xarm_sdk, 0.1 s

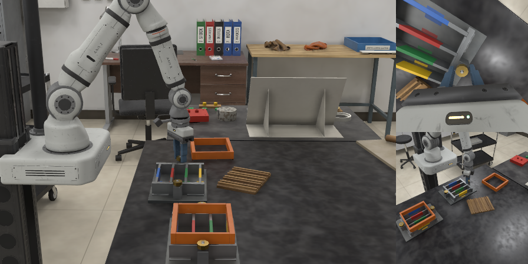R 433 115 67, 0 0 -100, -56 83 0, 36. Base. Camera 543 -1612 719, -3 95 -31, 100 3 1
arm.set_servo_cartesian([433.4, 114.6, 67.1, -179.8, -0.1, -146.1])
arm.set_gripper_position(278)
base.move(0.0, 0.0, 0.0)

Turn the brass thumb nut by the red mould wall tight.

arm.set_servo_cartesian([433.4, 115.8, 66.7, -179.8, -0.1, -120.4])
base.move(0.1, 0.0, 0.0)
